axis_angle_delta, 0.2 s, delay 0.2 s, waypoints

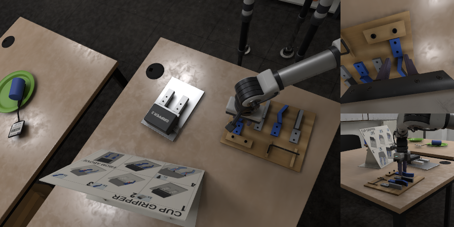R 723 -101 33, -1 0 -100, -18 -98 0, 36. Camera 1023 -122 821, -32 -28 -90, -25 94 -21

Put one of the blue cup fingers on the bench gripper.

position: 0.0 0.0 -0.7; rotation: 0.04 -0.13 -0.99 0.6; gripper: 0.0
